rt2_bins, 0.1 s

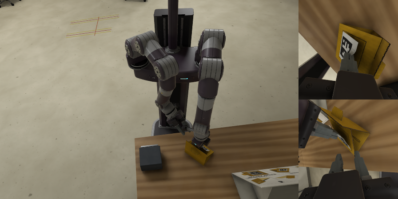R 335 94 118, 36 61 -70, 16 -78 -60, 30. L 403 174 100, -14 11 -98, 80 -58 -17, 0. Base. Camera 930 37 1075, -65 -14 -75, -12 99 -9

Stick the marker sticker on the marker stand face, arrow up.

0 128 128 128 128 128 128 174 128 128 128 128 128 128 255 128 128 128
